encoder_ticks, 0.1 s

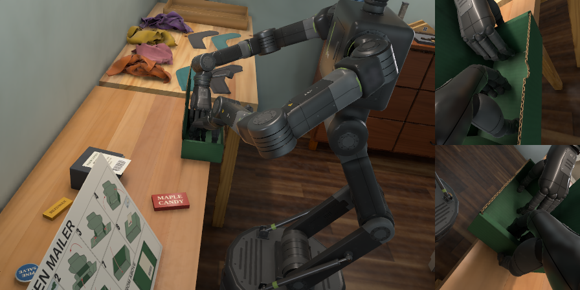R joints 53 30 -72 77 90 -65 -67, 441 -93 823, 1 -6 -100, -20 98 -6, 23, tips 16 32 123, 20 71 126, 4 69 125, -13 66 121, -28 67 109. L joints 58 36 -93 100 45 -40 23, 410 42 818, 0 1 -100, -58 81 1, 54, tips 15 -12 124, 21 -80 126, 3 -81 125, -13 -82 121, -27 -84 109. Torso joints 374. Base. Camera 359 1249 1580, 1 -85 -53, -99 -9 13
2648,2394,1234,2921,3078,1310,1284,23,16,32,123,20,71,126,4,69,125,-13,66,121,-28,67,109,2705,2454,993,3189,2559,1596,2315,54,15,-12,124,21,-80,126,3,-81,125,-13,-82,121,-27,-84,109,374,0,0,2048

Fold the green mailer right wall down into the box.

2648,2395,1233,2918,3078,1308,1282,8,17,46,118,21,55,122,4,63,123,-12,65,121,-28,65,109,2704,2448,986,3177,2567,1588,2311,54,15,-12,124,20,-82,126,3,-83,127,-13,-82,121,-27,-84,109,373,0,0,2048
